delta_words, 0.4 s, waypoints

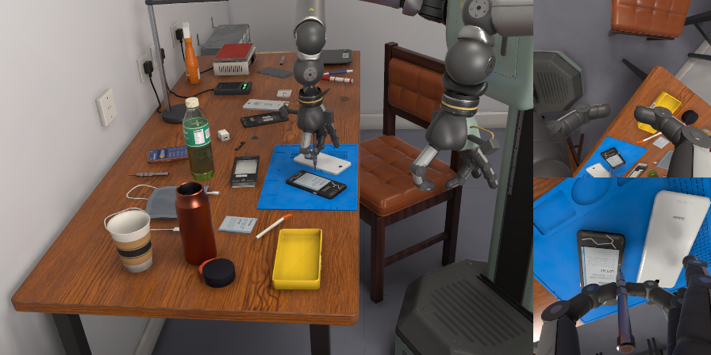R 72 702 1332, 4 100 -1, 51 -1 86, 5, tips 0 -13 129, 23 81 144, 0 10 131, -23 81 144. L 266 552 885, -17 98 -8, -91 -18 -37, 26, tips 0 23 129, 23 -102 129, 0 -21 131, -23 -102 129. Base. Camera 770, -4 49 87, 100 8 0

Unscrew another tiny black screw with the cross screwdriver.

R near 4 cw 56 close 5t500521484i500501500m500467468r500501500 L right 0 tipaway 1 open 1t500501500i500500500m500500500r500500500 B500500500
